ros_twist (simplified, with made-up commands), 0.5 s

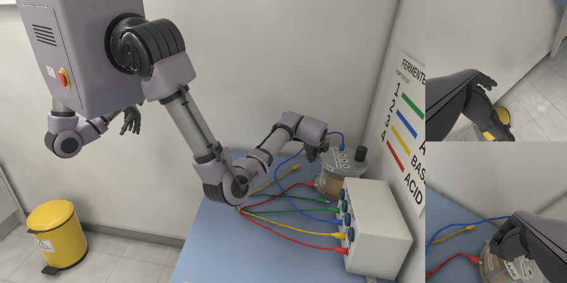R 542 -367 144, 16 -1 -99, 94 30 15, 0, tips 15 41 124, 21 52 126, 5 50 125, -12 41 59, -27 39 54. L 211 307 154, -47 -2 -88, -78 -47 42, 96, tips 15 12 123, 26 -105 124, 5 -106 125, -16 -106 122, -40 -102 103. Base. Camera -289 -712 713, 61 62 -50, 70 -72 -4

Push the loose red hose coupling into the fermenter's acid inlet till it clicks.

right_twist: {linear: {x: 0.011, y: 0.036, z: -0.041}, angular: {x: -0.56, y: -0.17, z: -0.18}}
right_gripper: {position: 0.026}
right_thumb: {thumb_x: -0.001, thumb_y: -0.037, thumb_z: 0.003}
right_index: {index_x: 0.003, index_y: 0.035, index_z: 0.002}
right_middle: {middle_x: 0.000, middle_y: 0.033, middle_z: 0.001}
right_ring: {ring_x: 0.000, ring_y: -0.002, ring_z: 0.012}
right_little: {little_x: 0.001, little_y: -0.003, little_z: 0.011}
left_twist: {linear: {x: 0.000, y: 0.000, z: 0.000}, angular: {x: 0.00, y: 0.00, z: 0.00}}
left_gripper: {position: 0.096}
left_thumb: {thumb_x: 0.000, thumb_y: 0.000, thumb_z: 0.000}
left_index: {index_x: 0.000, index_y: 0.000, index_z: 0.000}
left_middle: {middle_x: 0.000, middle_y: 0.000, middle_z: 0.000}
left_ring: {ring_x: 0.000, ring_y: 0.000, ring_z: 0.000}
left_little: {little_x: 0.000, little_y: 0.000, little_z: 0.000}
cmd_vel: {linear: {x: 0.000, y: 0.000}, angular: {z: 0.000}}
